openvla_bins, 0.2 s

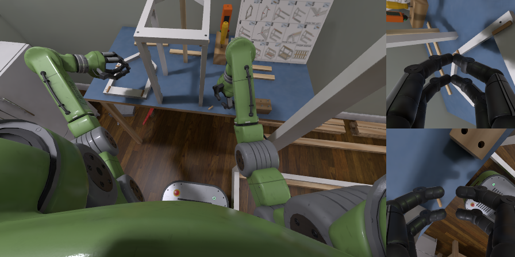R 137 -123 681, 1 39 92, 50 80 -34, 14, tips 19 -15 131, 18 15 130, -18 15 130, -18 -14 130. L -292 -265 657, 60 -25 76, -42 71 57, 0, tips 18 9 146, 18 -4 146, -18 -6 146, -18 7 146. Base. Camera 628, 0 -44 -90

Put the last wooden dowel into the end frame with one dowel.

128 133 140 125 123 119 29 128 128 128 128 128 128 128 128 128 128 128 128 128 128 128 128 128 128 0 128 128 128 128 128 128 128 128 128 128 128 128 128 128 128
